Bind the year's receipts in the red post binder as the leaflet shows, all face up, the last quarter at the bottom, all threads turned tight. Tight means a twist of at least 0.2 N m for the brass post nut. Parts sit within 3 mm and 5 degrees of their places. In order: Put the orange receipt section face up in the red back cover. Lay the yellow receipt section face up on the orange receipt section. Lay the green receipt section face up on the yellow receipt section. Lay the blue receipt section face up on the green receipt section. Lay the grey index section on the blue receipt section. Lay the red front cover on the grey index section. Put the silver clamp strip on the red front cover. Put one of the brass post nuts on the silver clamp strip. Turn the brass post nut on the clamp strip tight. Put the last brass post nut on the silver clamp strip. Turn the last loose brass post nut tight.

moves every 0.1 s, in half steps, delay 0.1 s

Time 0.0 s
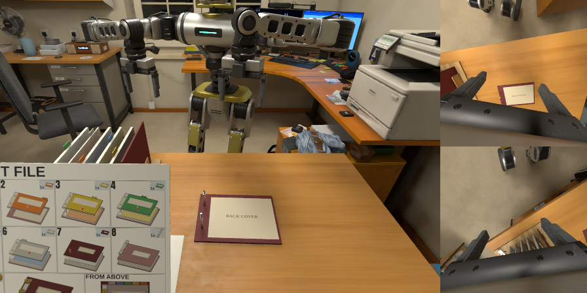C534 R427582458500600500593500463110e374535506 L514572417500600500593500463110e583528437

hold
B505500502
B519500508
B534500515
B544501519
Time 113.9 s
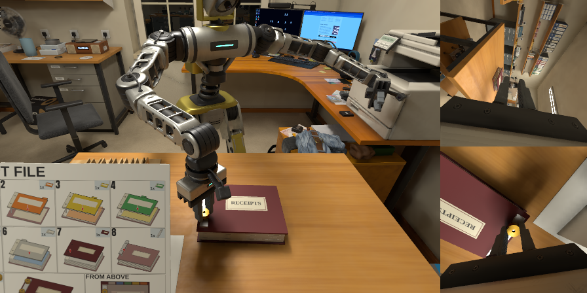C534 R489619348500600500419500442024e441558402 L640586444456511411491401492018e616559542

R500498500500598500500
R500498500500576500500
R500498500500546500512
R500500500500510500500
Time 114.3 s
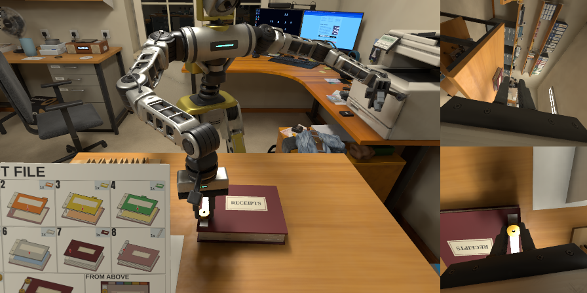C534 R489619348500600500400500493029e441559402 L640586444456511411491401492018e616559542

R500500500500476500500
R500502500500438500500
R500500500500412500500
R500500500500400500500
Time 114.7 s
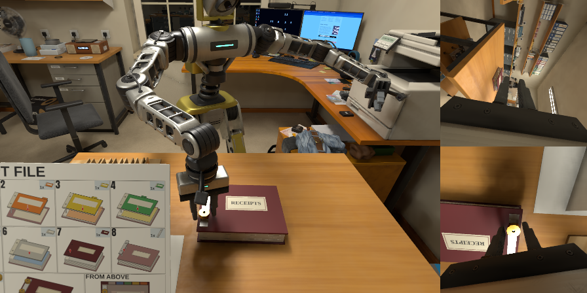C534 R489619348500600500410500456036e441558402 L640586444456511411491401492018e616559542

R500500500500398500500
R500500500500400500500
R500500500500400500500
R500500500500398500500
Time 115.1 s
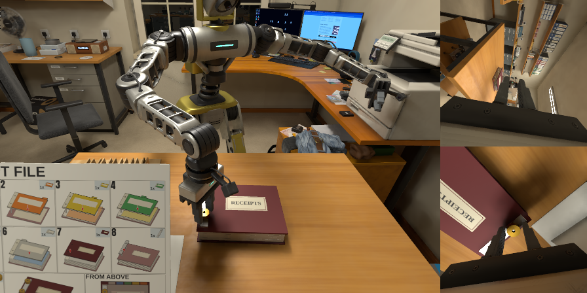C534 R489619348500600500464500407036e441558402 L640586444456511411491401492018e616559542

R500500500500398500500
R500500500500400500500
R500500500500400500500
R500500500500398500500
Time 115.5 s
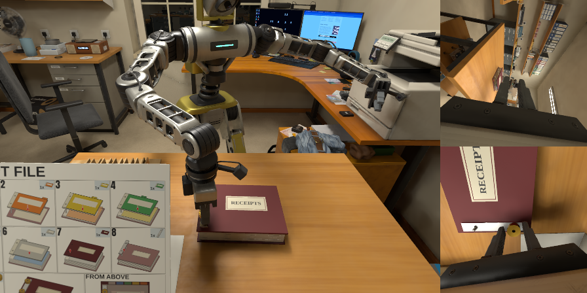C534 R489619348500600500537500407036e441557402 L640586444456511411491401492018e616559542

R500500500500398500500
R500500500500400500500
R500500500502400501500
R500500500502398501500
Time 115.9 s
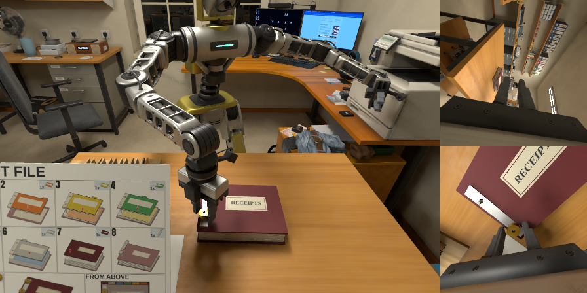C534 R489619348500600500590500456036e442557402 L640586444456511411491401492018e616559542

R500500500500398500500
R500500500500400500500
R500500500500404500500
R500500500500424500500
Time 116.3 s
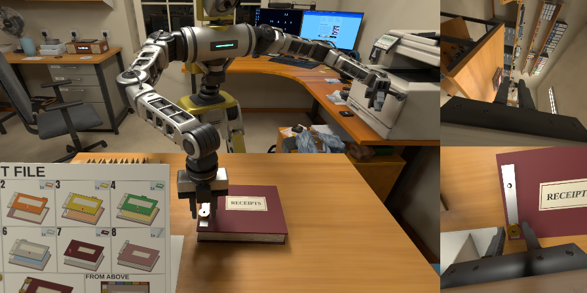C534 R489619348500600500596500528036e442556402 L640586444456511411491401492018e616559542

R500500500500450500500
R500498500500476500500
hold
hold
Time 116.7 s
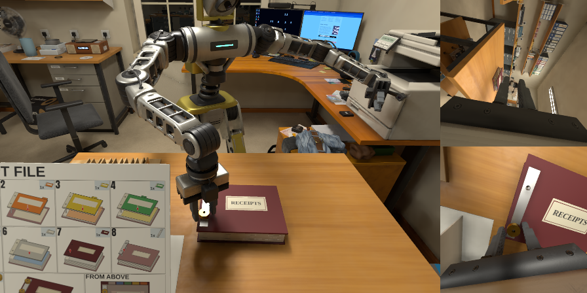C534 R489619348500600500587500549036e442556402 L640586444456511411491401492018e616559542

hold
R500500500500516500464
R500502500500534500500
R500502500500562500500
R500502500500588500500
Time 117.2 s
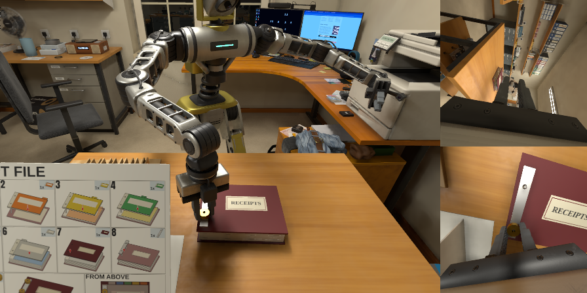C534 R489619348500600500594500534026e442556402 L640586444456511411491401492018e616559542

R500502500500600500500
R500502500500600500500
R500502500500600500500
R500500500501602498500
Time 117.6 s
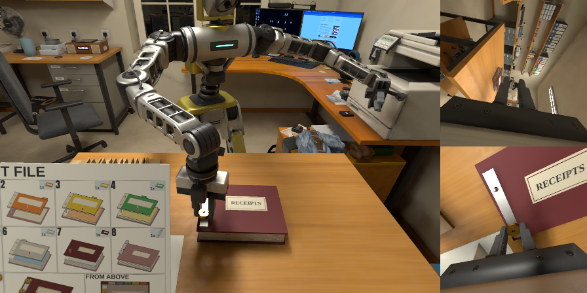C534 R489619348500600500593500463026e442557402 L640586444456511411491401492018e616559542

R500500500501602498500
R500500500500602500500
R500500500500602500500
R500500500500600500500
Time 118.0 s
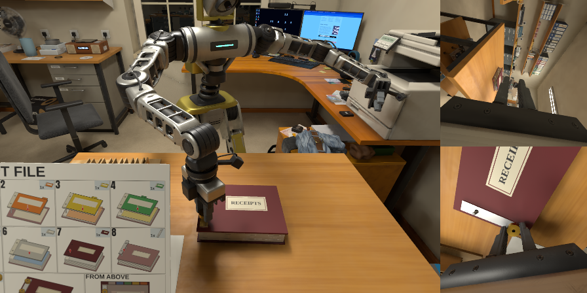C534 R489619348500600501543500410026e442557402 L640586444456511411491401492018e616559542

R500500500500600500500
R500500500500602500500
R500500500500602500500
R500500500500600500500
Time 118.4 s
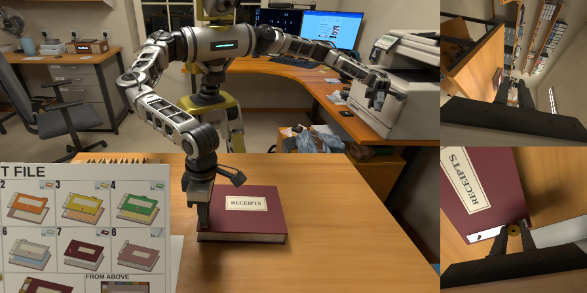C534 R489619348500600500470500404026e441558402 L640586444456511411491401492018e616559542

R500500500500600500500
R500500500500602500500
R500500500500602500500
R500500500500598500500
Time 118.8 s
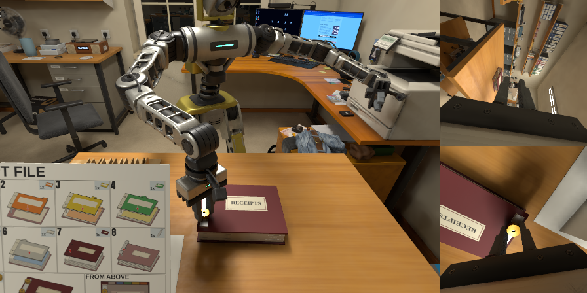C534 R489619348500600500414500450026e441558402 L640586444456511411491401492018e616559542

R500500500500576500500
R500500500500546500510
R500500500500508500500
R500502500500474500500
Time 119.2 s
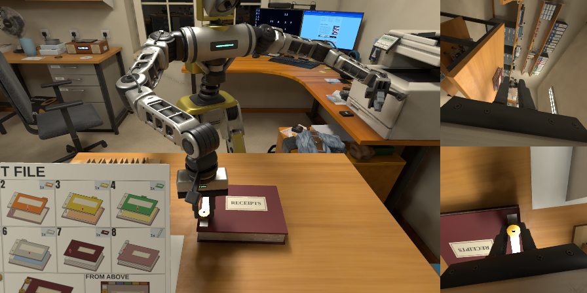C534 R489619348500600500400500494036e441559402 L640586444456511411491401492018e616559542

R500502500500440500500
R500500500500414500500
R500498500500400500500
R500500500500398500500
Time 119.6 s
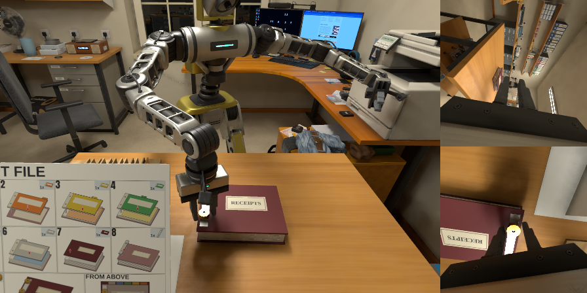C534 R489619348501600500415500448036e441558402 L640586444456511411491401492018e616559542

R500500500500400500500
R500500500500400500500
R500500500500398500500
R500500500500398500500
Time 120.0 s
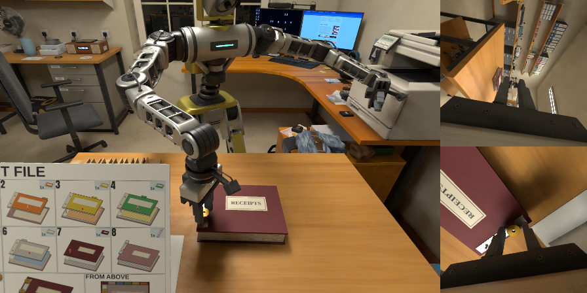C534 R489619348500600500473500404036e441558402 L640586444456511411491401492018e616559542

R500500500500398500500
R500500500500400500500
R500500500500400500500
R500500500500398500500
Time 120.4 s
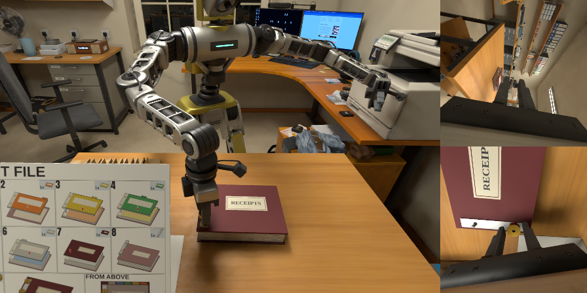C534 R489619348500600500545500411036e442557402 L640586444456511411491401492018e616559542

R500500500500398500500
R500500500500400500500
R500500500500400500500
R500500500500398500500
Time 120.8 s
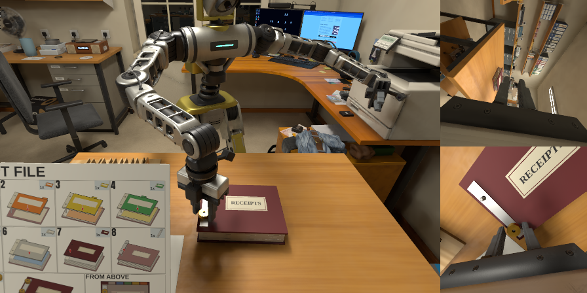C534 R489619348500600500594500465036e442557402 L640586444456511411491401492018e616559542

R500500500500398500500
R500500500500404500500
R500500500500426500500
R500500500500450500500
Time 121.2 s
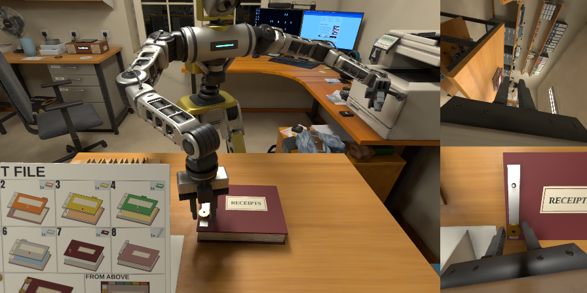C534 R489619348500600500594500535036e441556402 L640586444456511411491401492018e616559542

R500500500500474500500
hold
hold
R500500500500518500464
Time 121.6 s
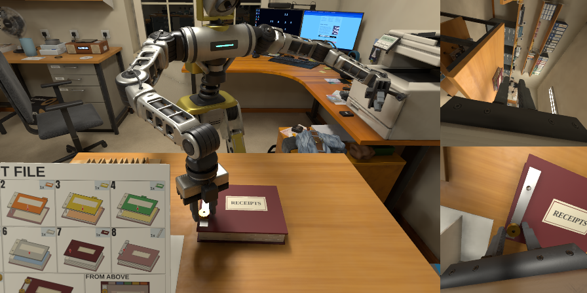C534 R489619348500600500587500550036e441556402 L640586444456511411491401492018e616559542

R500500500500536500500
R500500500502564501500
R500500500502588501500
R500500500500598500500
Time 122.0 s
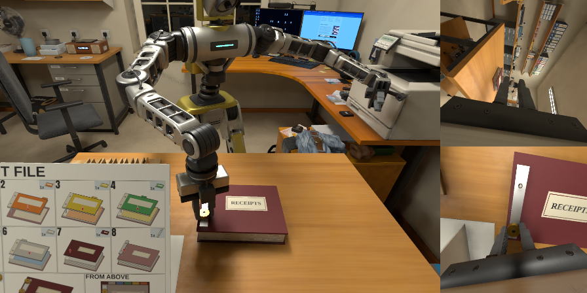C534 R489619348500600501599500517024e442556402 L640586444456511411491401492018e616559542

R500500500500600500500
R500500500500602500500
R500500500500602500500
R500500500500602500500
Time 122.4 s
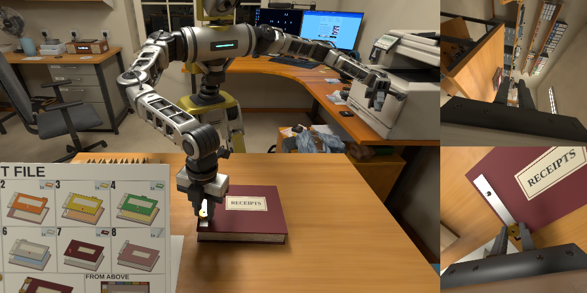C534 R489619348500600501584500446024e442557402 L640586444456511411491401492018e616559542

R500500500500602500500
R500500500500602500500
R500500500500602500500
R500500500500600500500
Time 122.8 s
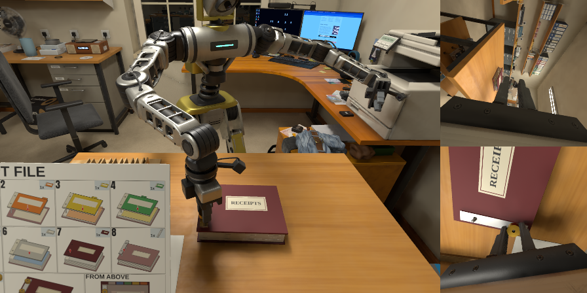C534 R489619348501600500525500403024e441557402 L640586444456511411491401492018e616559542

R500498500500600500500
R500498500500602500500
R500498500500602500500
R500498500500602500500
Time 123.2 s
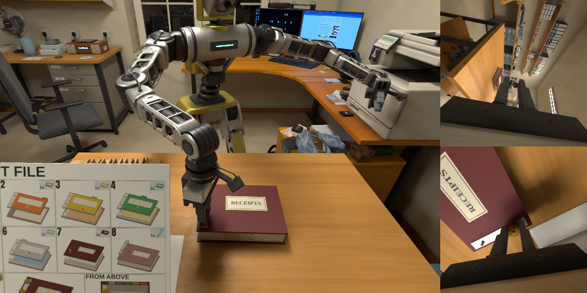C534 R489619348501600500453500412024e441558402 L640586444456511411491401492018e616559542

R500498500500602500500
R500498500500602500500
R500498500500596500500
R500498500500576500500
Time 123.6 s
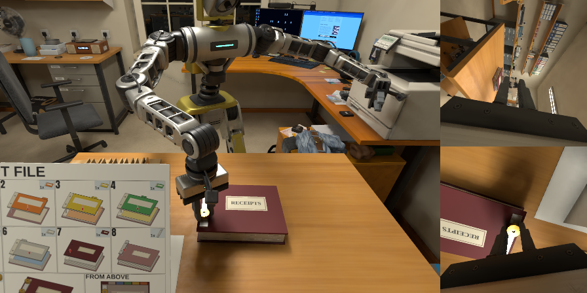C534 R489619348500600499406500467024e441559402 L640586444456511411491401492018e616559542

R500498500500548500512
R500500500500510500500
R499500502500474500500
R500502500500438500500
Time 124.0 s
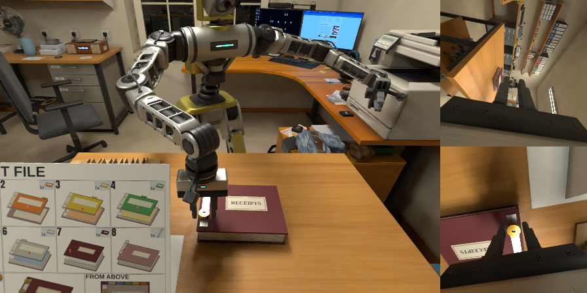C534 R489619348500600499400500491036e441559402 L640586444456511411491401492018e616559542

R500500500500412500500
R502500501500400500500
R500500500500398500500
R500500500500400500500
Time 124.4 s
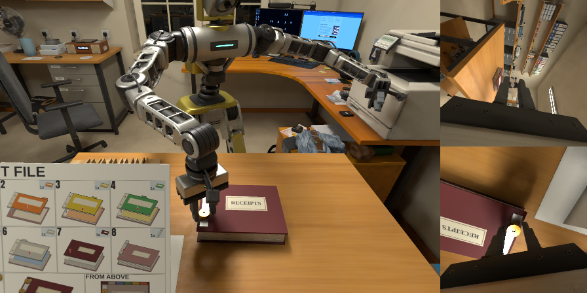C534 R489619348501600500426500433036e441558402 L640586444456511411491401492018e616559542

R500500500500400500500
R500500500500398500500
R500500500500398500500
R500500500500400500500
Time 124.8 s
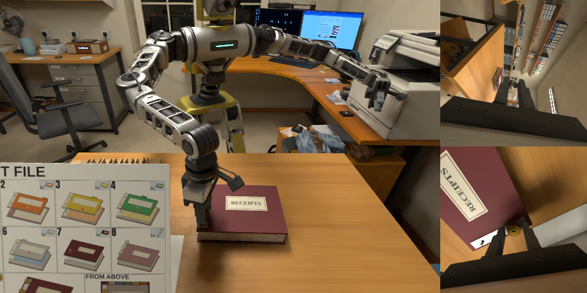C534 R489619348501600500490500400036e441558402 L640586444456511411491401492018e616559542

R500500500500400500500
R500500500500398500500
R500500500500398500500
R500500500500400500500
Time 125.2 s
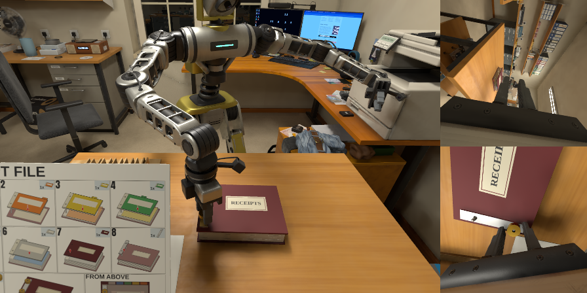C534 R489619348500600500560500420036e442557402 L640586444456511411491401492018e616559542

R500500500500400500500
R500500500500398500500
R500500500500398500500
R500500500500400500500
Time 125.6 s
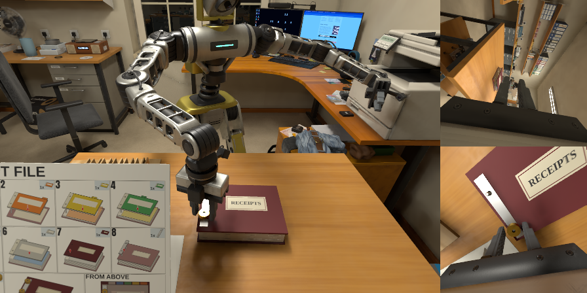C534 R489619348500600501598500482036e442556402 L640586444456511411491401492018e616559542

R500500500500404500500
R500500500500424500500
R500500500500450500500
R500500500500476500500
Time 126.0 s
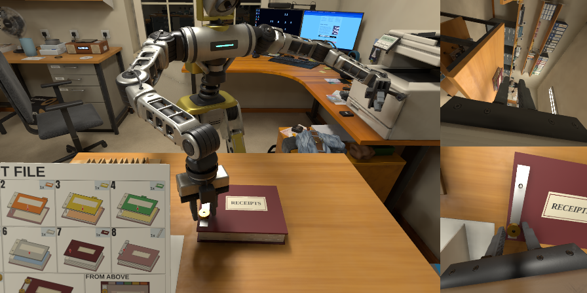C534 R489619348500600500590500543036e442556402 L640586444456511411491401492018e616559542

hold
hold
R500500500500516500464
R500500500500536500500
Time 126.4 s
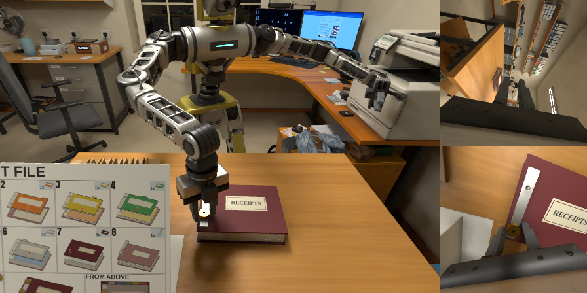C534 R489619348500600500588500547036e442556402 L640586444456511411491401492018e616559542

R500500500500564500500
R500500500500586500500
R500500500500598500500
R500500500500600500500
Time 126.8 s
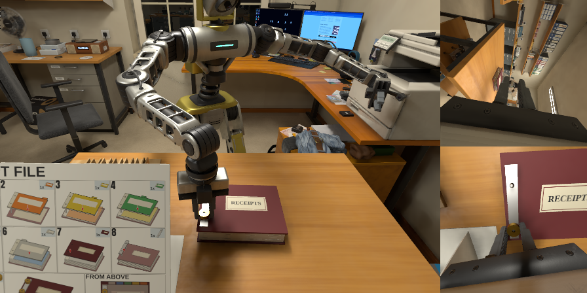C534 R489619348500600500600500498026e442556402 L640586444456511411491401492018e616559542

R500500500500602500500
R500500500500602500500
R500500500500600500500
R500500500500600500500
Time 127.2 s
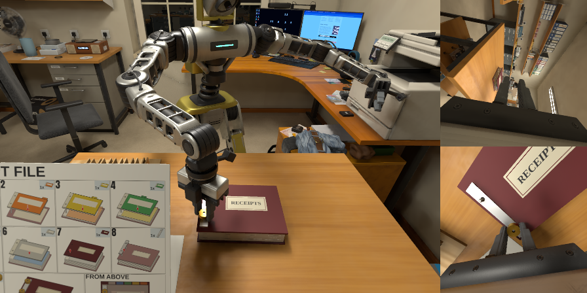C534 R489619348500600500572500431026e442557402 L640586444456511411491401492018e616559542

R500500500500602500500
R500500500500602500500
R500500500500602500500
R500500500500600500500
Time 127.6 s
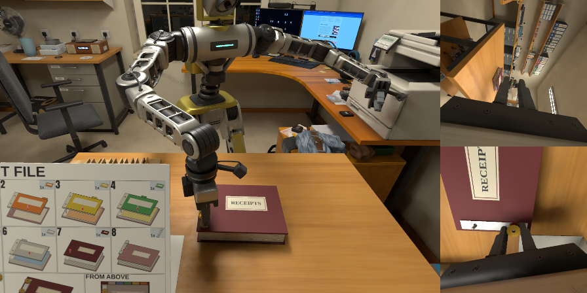C534 R489619348500600500506500400026e441558402 L640586444456511411491401492018e616559542

R500500500500600500500
R500500500500602500500
R500500500500602500500
R500500500500600500500
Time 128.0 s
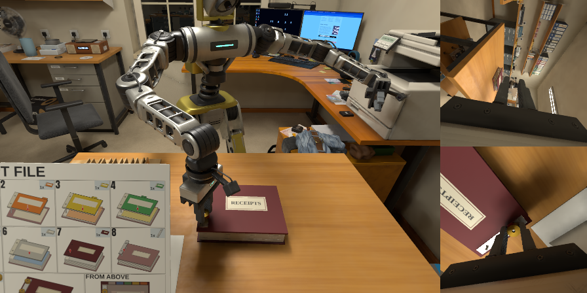C534 R489619348500600500437500422026e441558402 L640586444456511411491401492018e616559542

R500500500500600500500
R500500500500598500500
R500500500500576500500
R500500500500546500510
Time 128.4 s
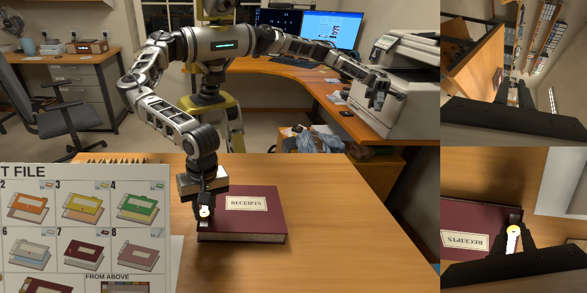C534 R489619348500600500402500482026e442559402 L640586444456511411491401492018e616559542

R500500500500510500500
R500500500500474500500
R500500500500438500500
R500500500500412500500
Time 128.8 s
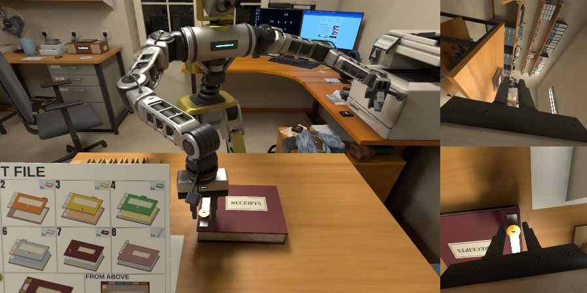C534 R489619348500600500402500480036e442559402 L640586444456511411491401492018e616559542

R500500500500402500500
R500500500500400500500
R500500500500398500500
R500500500501398498500
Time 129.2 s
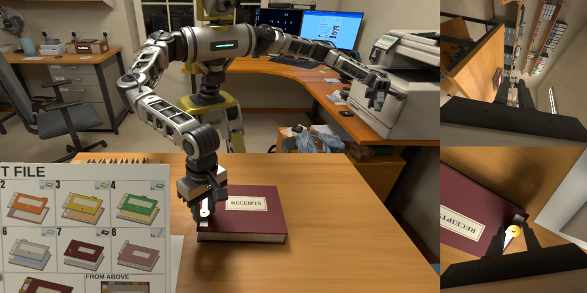C534 R489619348500600500439500421036e441558402 L640586444456511411491401492018e616559542

R500500500501400498500
R500500500500400500500
R500500500500398500500
R500500500500398500500
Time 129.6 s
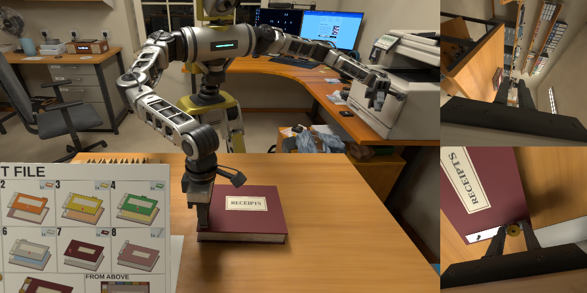C534 R489619348500600500509500400036e442557402 L640586444456511411491401492018e616559542

R500500500500400500500
R500500500500400500500
R500500500500398500500
R500500500500398500500
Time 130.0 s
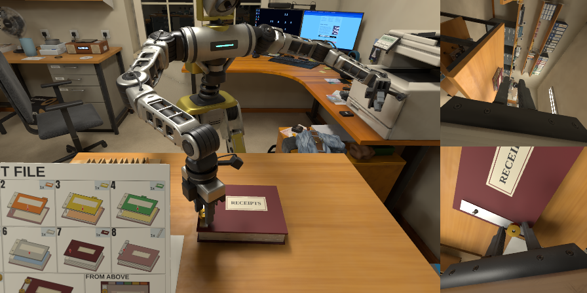C534 R489619348500600501574500433036e442557402 L640586444456511411491401492018e616559542

R500500500500400500500
R500500500500400500500
R500500500500398500500
R500500500500402500500
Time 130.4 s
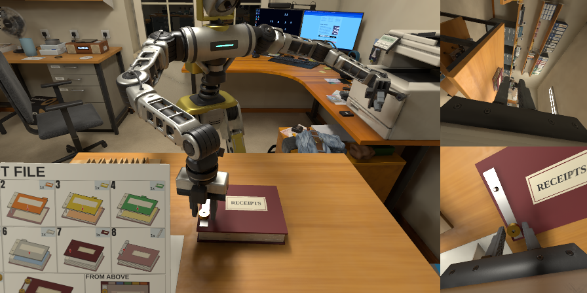C534 R489619348500600500600500501036e442556402 L640586444456511411491401492018e616559542

R500500500500424500500
R500500500500452500500
R500500500500476500500
hold
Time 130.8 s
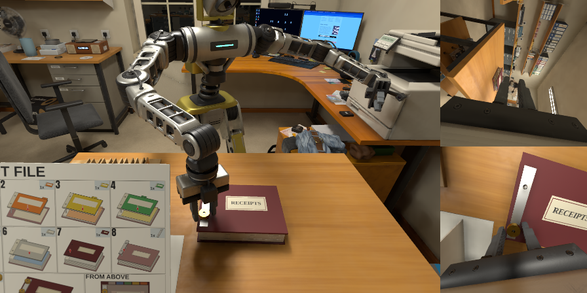C534 R489619348500600500588500548036e442556402 L640586444456511411491401492018e616559542

hold
R500500500500516500464
R500500500500536500500
R500500500500564500500
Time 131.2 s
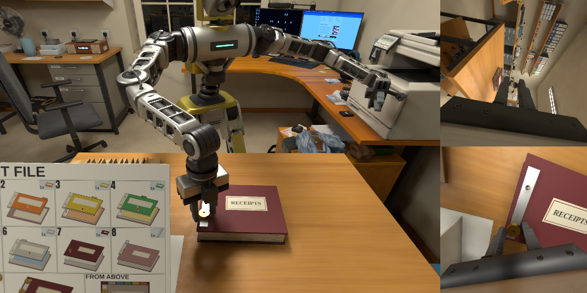C534 R489619348500600500591500542024e442556402 L640586444456511411491401492018e616559542

R500500500500588500500
R500500500500598500500
R500500500500600500500
R500500500500602500500
